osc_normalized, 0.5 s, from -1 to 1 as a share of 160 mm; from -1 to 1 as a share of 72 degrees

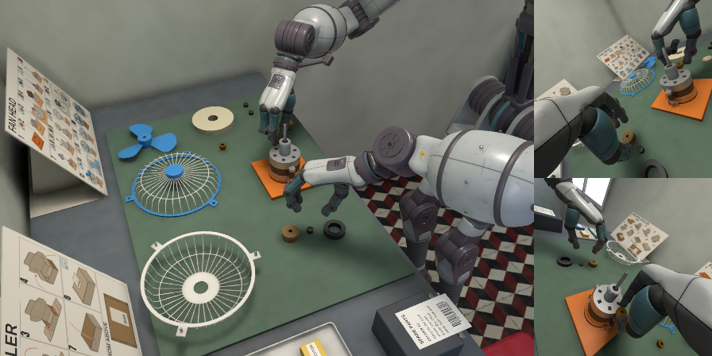R 551 -171 111, 5 11 -99, 83 55 10, 9, tips 21 37 153, 23 78 155, 8 55 93. L 582 84 103, 17 -12 -98, -82 53 -21, 44, tips 21 -26 153, 34 -90 154, 9 -90 154. Base. Camera 943 701 844, -28 -68 -68, -92 40 -2

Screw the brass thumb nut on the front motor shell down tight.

[0.001, -0.003, 0.000, 0.038, 0.078, -0.725, 1.00, 0.007, 0.146, -0.044, 0.024, -0.138, -0.050, 0.006, -0.005, -0.047, 0.000, 0.000, 0.000, 0.000, 0.000, 0.000, 0.27, 0.000, 0.000, 0.000, 0.000, 0.000, 0.000, 0.000, 0.000, 0.000, 0.000, 0.000, 0.000]
